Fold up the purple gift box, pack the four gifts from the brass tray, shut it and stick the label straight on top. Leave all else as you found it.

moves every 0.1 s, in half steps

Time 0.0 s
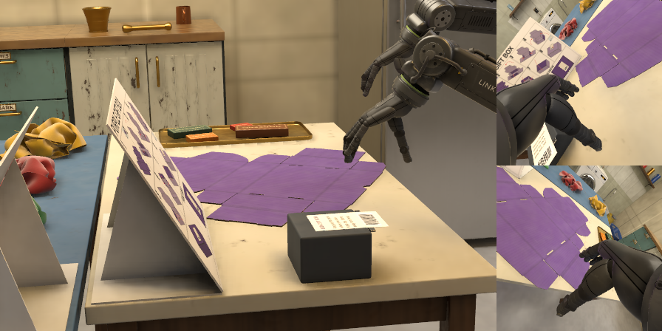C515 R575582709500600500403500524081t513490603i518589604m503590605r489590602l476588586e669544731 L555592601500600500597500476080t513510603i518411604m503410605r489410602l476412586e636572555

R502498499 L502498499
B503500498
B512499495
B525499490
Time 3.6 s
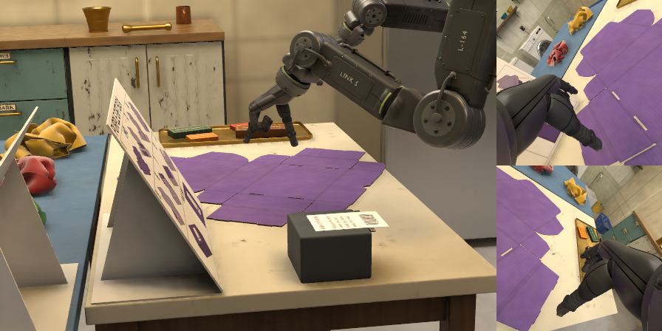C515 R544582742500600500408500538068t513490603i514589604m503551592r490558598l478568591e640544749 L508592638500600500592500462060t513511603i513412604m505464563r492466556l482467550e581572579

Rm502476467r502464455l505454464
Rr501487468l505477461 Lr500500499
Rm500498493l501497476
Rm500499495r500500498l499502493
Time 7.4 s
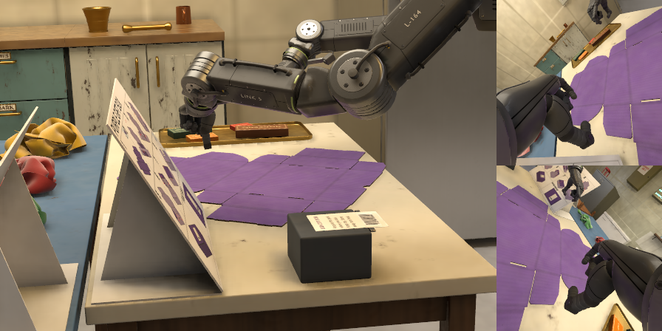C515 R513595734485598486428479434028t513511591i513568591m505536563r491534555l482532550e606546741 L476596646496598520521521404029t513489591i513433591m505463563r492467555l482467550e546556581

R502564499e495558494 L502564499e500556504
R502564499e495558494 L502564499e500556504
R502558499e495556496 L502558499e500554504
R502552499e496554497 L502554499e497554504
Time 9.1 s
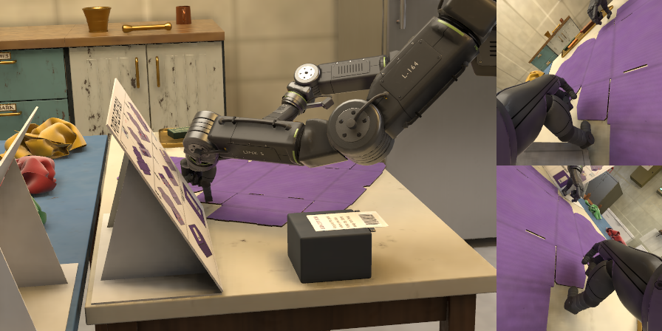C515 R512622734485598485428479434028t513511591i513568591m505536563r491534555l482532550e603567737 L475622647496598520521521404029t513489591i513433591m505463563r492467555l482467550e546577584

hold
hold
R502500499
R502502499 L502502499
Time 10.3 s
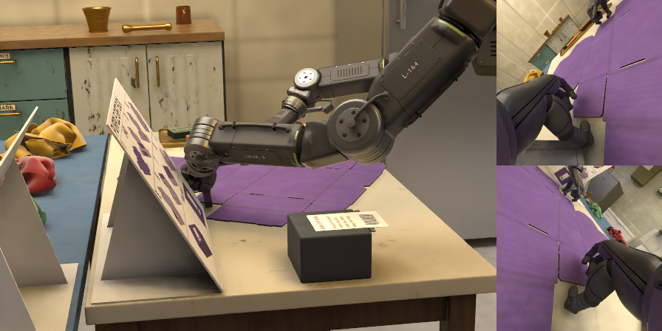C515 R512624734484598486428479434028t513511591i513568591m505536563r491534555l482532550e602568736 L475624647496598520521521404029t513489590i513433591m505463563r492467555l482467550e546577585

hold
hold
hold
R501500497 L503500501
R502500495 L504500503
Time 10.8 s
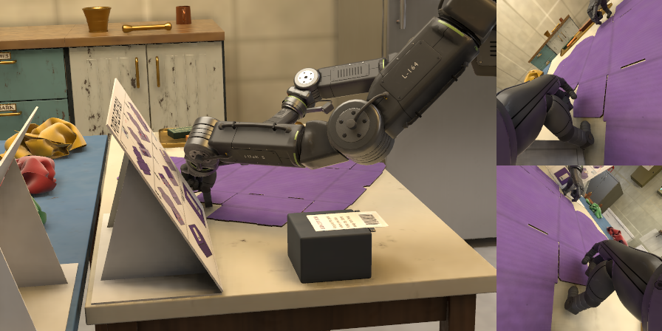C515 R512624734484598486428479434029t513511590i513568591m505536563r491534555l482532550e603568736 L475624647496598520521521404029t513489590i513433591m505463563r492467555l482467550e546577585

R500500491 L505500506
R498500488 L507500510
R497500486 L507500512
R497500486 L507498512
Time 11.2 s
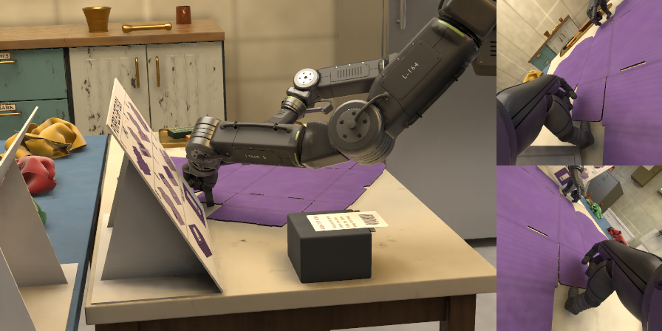C515 R512624733484598486428479434029t513511590i513568591m505536563r491534555l482532550e603568736 L476624649496598520521521404029t513489590i513433591m505463563r492467555l482467550e547577585

R499494489 L506492511
R500486491 L505484506
R498476492 L505474506t501499500
R497466490t502502499 L506468508
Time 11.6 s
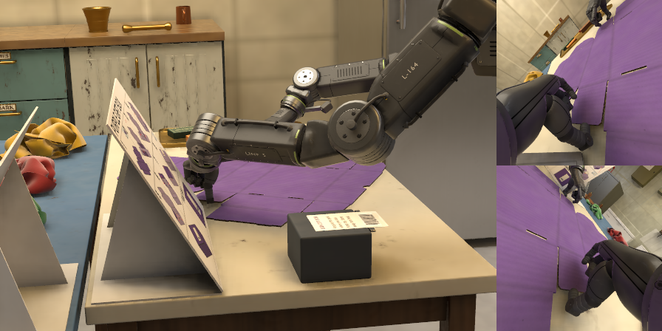C515 R512622731485598486428479434031t511509591i513568591m505536563r491534555l482532550e603568736 L477622650496598520521520404030t511491591i513433591m505463563r492467555l482467550e547577585

R497460486 L508462511t503498499
R495458482t503503499 L509460518t504497499
R491456475 L512458523
R489456470t504504498 L513458529t505496499
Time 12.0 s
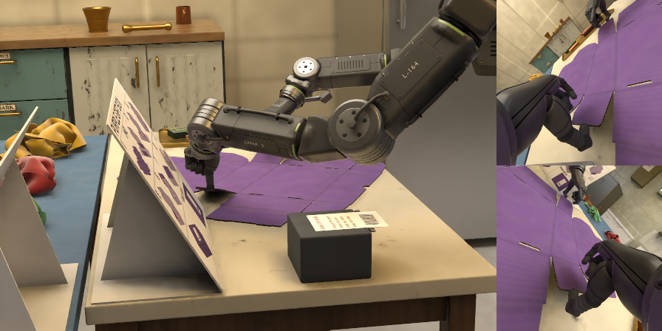C515 R511615730484598487428479434031t511509591i513568591m505536563r491534555l482532550e604567738 L477615652495598520521520404030t510491591i513433591m505463563r492467555l482467550e546577584

R484458461 L518460538t506496498
R482462453t504505498 L520462546
R477468444t504504499 L524470555t506497499
R476478441 L524478558t506498499
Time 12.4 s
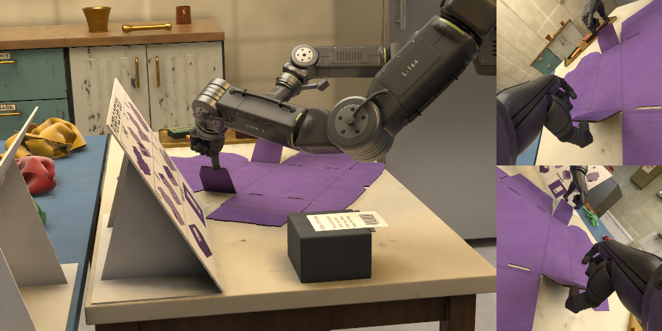C515 R508607723484598487428480433026t513514590i513568591m505536563r491534555l482532550e603565739 L480607658495598520521520404026t512486590i513433591m505463563r492467555l482467550e545576586

R478492446496502502500t503500500 L523492553504498500500t505500500
R481502451494502505500t502498500 L521502548510498502500t504502500
R483512450489500510500t502497501 L525512548514500504500t502503501
R480522445489500513500t501496501 L525520552516500505500t501505501
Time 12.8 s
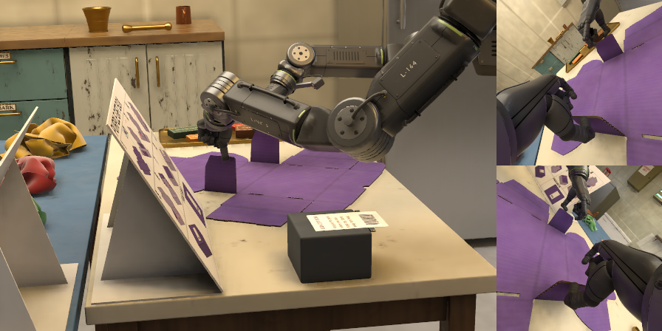C515 R505605716483597485428477434024t515516589i513568591m505536563r491534555l482532550e601567736 L483605666495597522521523405023t516484589i513433591m505463563r492467555l482467550e547577590

R479534443485500515500t500494501 L526532554520500503500t500507501
R478532446484500517500t499496501 L525536552522500504500t499507501
R486534451486500516500t499497500 L526536545522500504500t498504500
R489540458488500515500t499498500 L524540537521500505500e523516517
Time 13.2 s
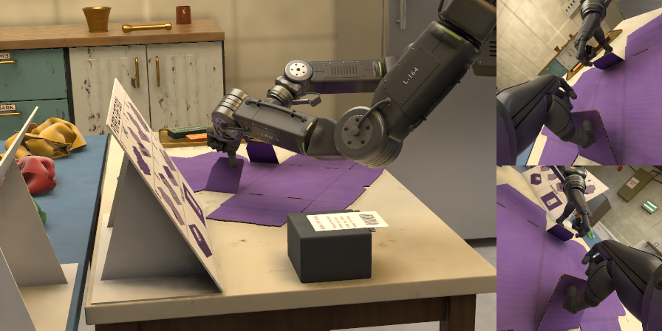C515 R500611705474594476431465437029t515510591i513568591m505536563r491534555l482532550e600572730 L487611676493594534520535409030t515490591i513433591m505463563r492467555l482467550e551581594

R492546468489502513500t499499500 L518544529516498505500t498501500e513508511
R491546475490502512500t499499500 L512546523514498504500e508506511
R496532484 L507534514
R500516491t499500500 Lt499499499
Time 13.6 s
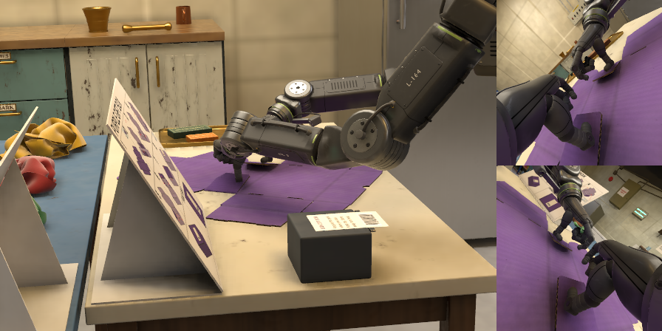C515 R499618701468590471433457439030t513509591i513568591m505536563r491534555l482532550e599576723 L489619681490590542520543412031t513491591i513433591m505463563r492467555l482467550e554583595

hold
Lt499499499
Rt500501499
Lt500499500
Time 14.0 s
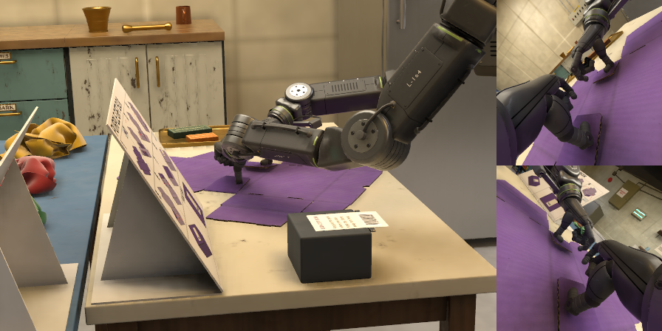C515 R499619700467590471433456440030t513510591i513568591m505536563r491534555l482532550e599576723 L490619681490590542520544412029t512489590i513433591m505463563r492467555l482467550e554583596

R501476502502500499500 L501476497
R502436504504500495500t500501500e502476535 L499436494495502498500
R507400514507500492500 L495400482487502498500
R515386528511500487500 L490386469482500496500
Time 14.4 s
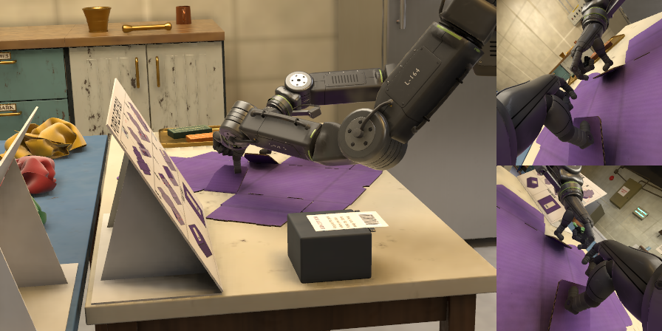C515 R499613701469591472433458439028t513511590i513568591m505536563r491534555l482532550e600573728 L489613681491591541520542411028t512489591i513433591m505463563r492467555l482467550e552581593

R541404535511500487500 L504406448482504496500
R575440531510498488500 L532440427487510498500
R604474522507498492500 L562474411490516498500
R621492515505498493500 L578492403490520498500
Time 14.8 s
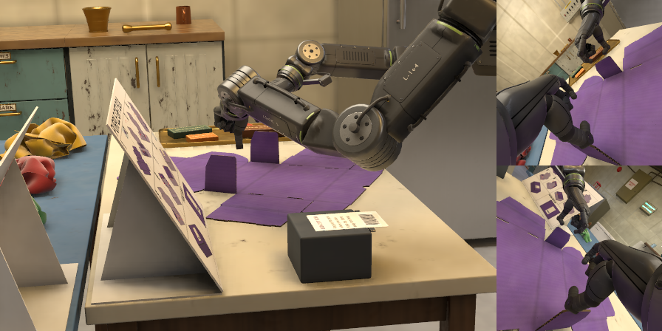C515 R509599707475595479430468436028t513512591i513568591m505536563r491534555l482532550e608569739 L493599669493594532517533407028t512489591i513433591m505463563r492467555l482467550e550579582

R625500514505500493500 L584500402492522497500
R625504514505500493500t500499500 L582506403492520497500
R623518515504498491500 L579518404492516497500
R620534514503498492500 L574534405492510497500
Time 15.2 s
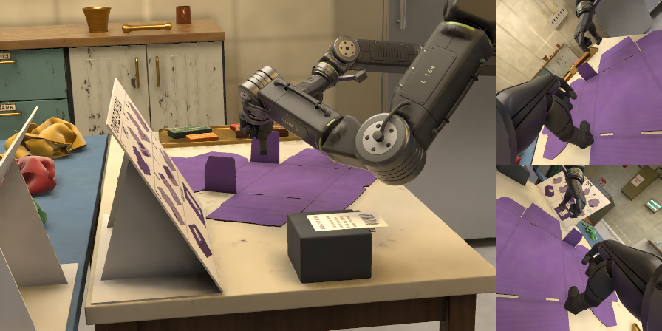C515 R528599709478596482429472436028t513511591i513568591m505536563r491534555l482532550e627568747 L505599655496596529507529405028t512489591i513433591m505463563r492467555l482467550e557580565

R617548516503498494500 L572546406492506497500e565500414
R616554514503500494500 L572554408492504497500
R614556515505500493500e593462521 L572556408492502497500
R614556515505500493500 L571558406492500497500
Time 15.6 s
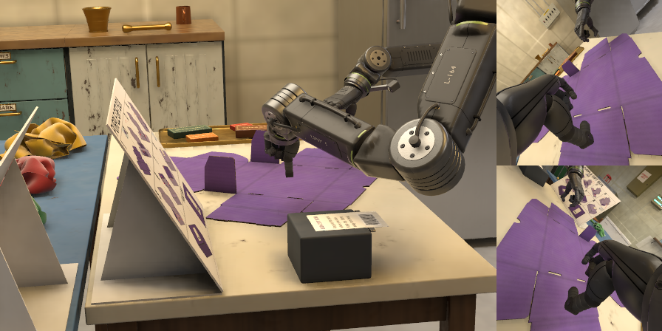C515 R550608712482597485428476435029t513511591i513568591m505536563r491534555l482532550e645563751 L519608637498597524504524403028t512489591i513433591m505463563r492467555l482467550e568579551

R595546513503498494500 L558548422
R558528508 L536530452
R524512503 L517514480497502499500
L504504495
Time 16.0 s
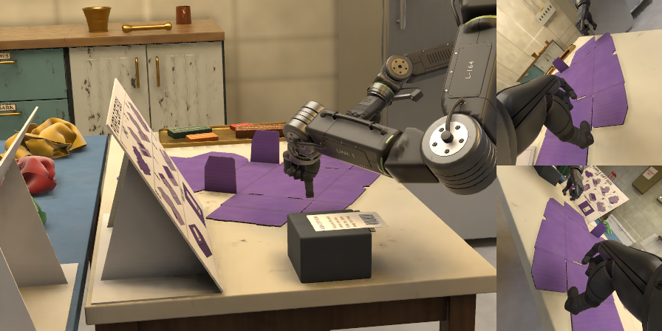C515 R562614714484598486428479434029t513511591i513568591m505536563r491534555l482532550e653558753 L526614627498598522505522403028t512489591i513433591m505463563r492467555l482467550e576576542

hold
hold
R504498498
hold
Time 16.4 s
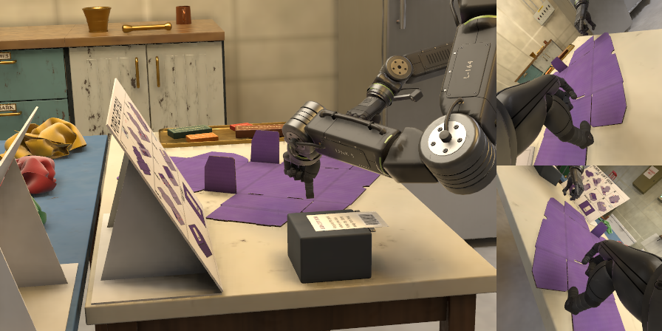C515 R562614714485598486428479434029t513511591i513568591m505536563r491534555l482532550e653558753 L526614627499598521504521402028t512489591i513433591m505463563r492467555l482467550e576576542

hold
R502500499
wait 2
R502530499 L500530500
R501556497 L500558500
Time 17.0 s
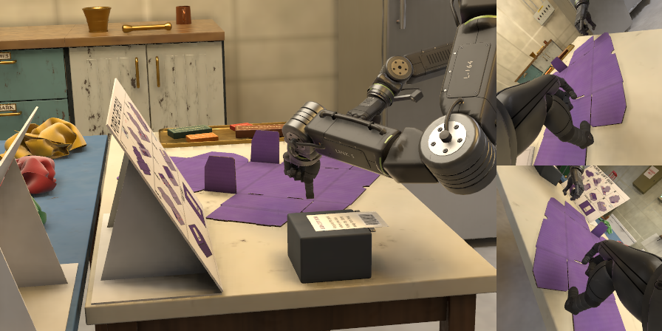C515 R562615714485598486428479434029t513511591i513568591m505536563r491534555l482532550e653558753 L526615627499598521504521402028t512489591i513433591m505463563r492467555l482467550e576576542

R500562496 L501562502
R500544496 L502544504
R500522496 L504522503
hold
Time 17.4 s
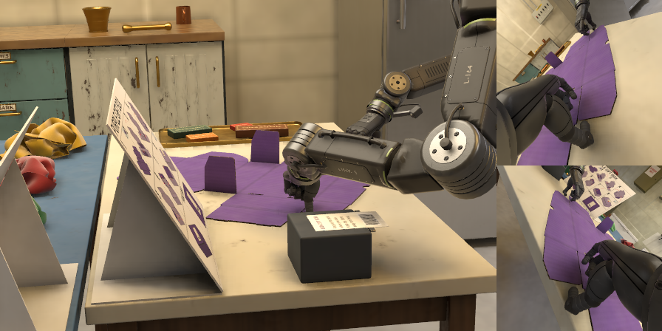C515 R562624713485598486428479434029t513511590i513568591m505536563r491534555l482532550e652563750 L526624628499598521504521402028t512489591i513433591m505463563r492467555l482467550e578579545

hold
hold
Rt501500500 Lt501501500
hold
R500502496 L501500502
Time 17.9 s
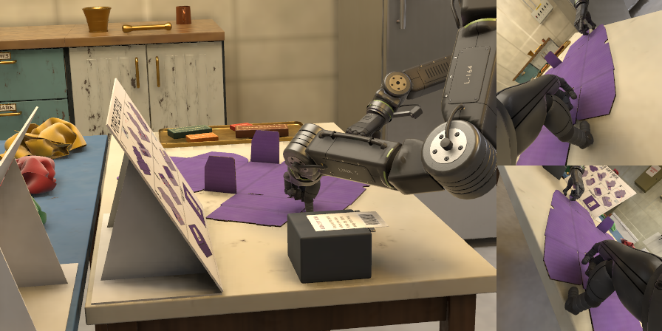C515 R562624713485598486428480434029t512511590i513568591m505536563r491534555l482532550e652563750 L526624628499598521504521402028t512489590i513433591m505463563r492467555l482467550e578579545

R498502492 L503500505t502501500
R496502488t501501500 L506500511
R495502487 L507500512
R495498487 L507496512
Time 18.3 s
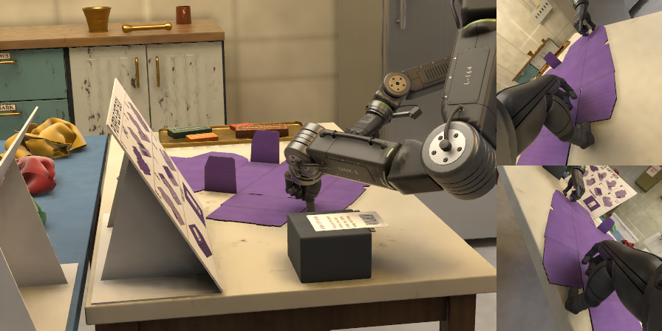C515 R561624712485598486428480434028t512512590i513568591m505536563r491534555l482532550e652564750 L527624629499598520504520402029t513489591i513433591m505463563r492467555l482467550e578580546

R497490490 L505490509
R497480490t502500500 L504480507
R499470489 L505472506t501498499
R498464488 L507464510502498499500
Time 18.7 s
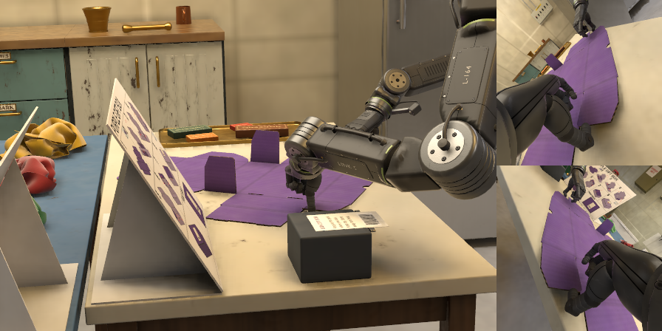C515 R561621711485598486428480434031t512509592i513568591m505536563r491534555l482532550e652563750 L527621630499598520504520402031t512492591i513433591m505463563r492467555l482467550e577579545

R496462484 L509462513t502496499
R493460479t503504498 L510458519
R491458473 L511458526
R487456466t504505498 L513458534t504495498
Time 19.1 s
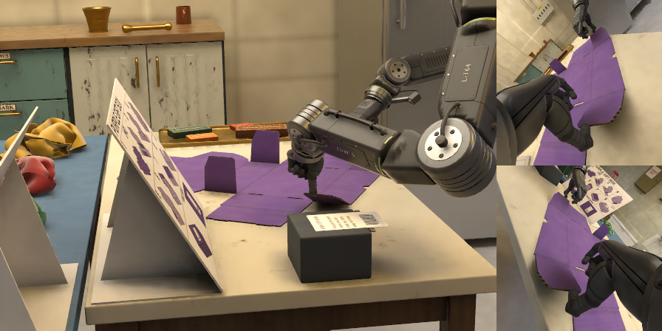C515 R560614708485598487428480434031t511509591i513568591m505536563r491534555l482532550e651561752 L528613632499598520505520402031t511492591i513433591m505463563r492467555l482467550e576578545

R484458456 L517462541t504494498
R479464448t505505498 L522466550t504494498
R476472442 L524474558
R476486442497502504500 L524484558504500500500e499528541
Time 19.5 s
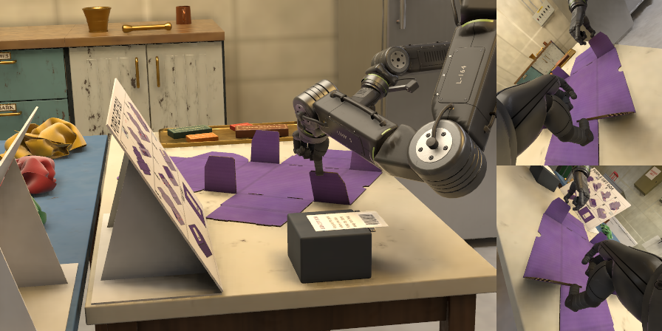C515 R557607702485598487428480433025t513514589i513568591m505536563r491534555l482532550e647563751 L531607639499598520504520402025t513486589i513433591m505463563r492467555l482467550e573580548

R479498448494502505500 L520496551509500500500
R481508451491500509500t502497500 L521508548513500500500t502502501
R479516448488500511500t502495501 L522516551516500501500t501504501
R477526444487500514500t501493502 L523526556518500500500t500506502
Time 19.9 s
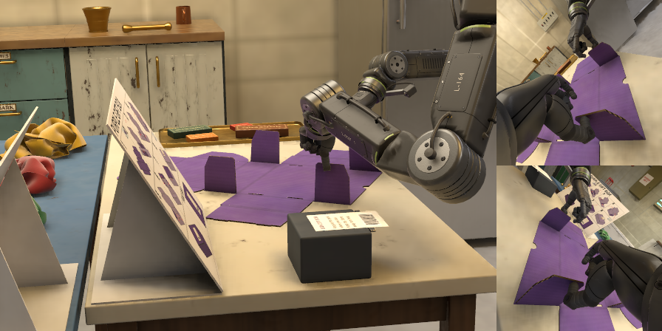C515 R553607692481597482429474435025t516514589i513568591m505536563r491534555l482532550e644569747 L535607649499596526504526404025t516486590i513433591m505463563r492467555l482467550e574584554

R477530444484500517500t500494501 L523530556522500500500t499506501
R484532448487500518500t498496501 L522532547523498501500t498504500
R487538455486500516500 L523538540522498502500
R489544463487502514500t498498500 L519544533519500501500t498502500
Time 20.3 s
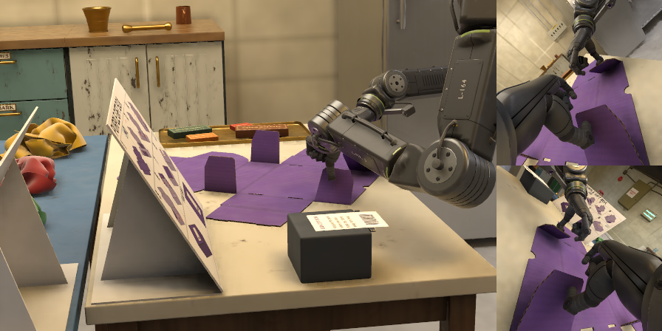C515 R549613683472592474432462437030t514510591i513568591m505536563r491534555l482532550e643575742 L538613658498592538505538408029t514490591i513433591m505463563r492467555l482467550e579588559

R490548472490502512500 L514548527516500501500t499501500
R494540480493502508500t499500499 L509542518512500501500
R497524490497500506500t499501499
hold
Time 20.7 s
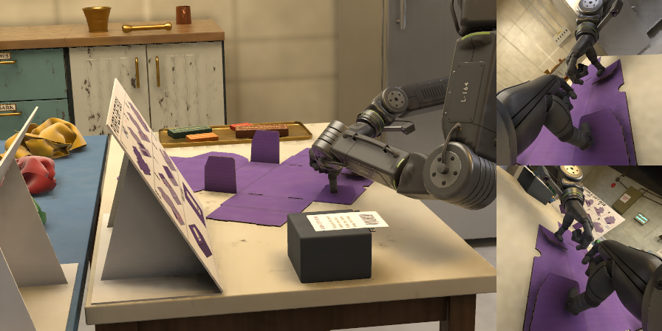C515 R548619680468590471433457439030t513510591i513568591m505536563r491534555l482532550e643578738 L540619661498590544504544410030t513491591i513433591m505463563r492467555l482467550e582590561

R501502497 Lt500499500
Lt500499499
Rt499500500
hold
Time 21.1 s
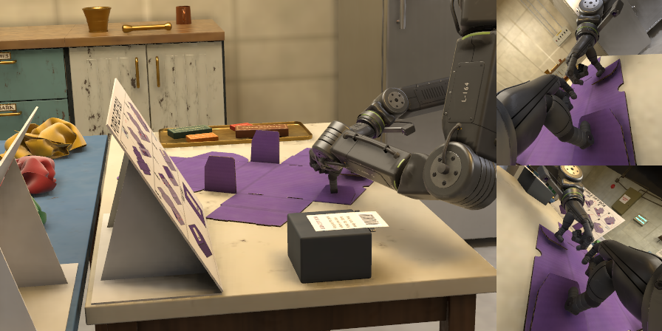C515 R548619680467590471434456439029t512511591i513568591m505536563r491534555l482532550e643578738 L540619661498590544504544410029t513489590i513433591m505463563r492467555l482467550e583590561

hold
Rt500501500
R499500498
Rt501500500
Rt501500500
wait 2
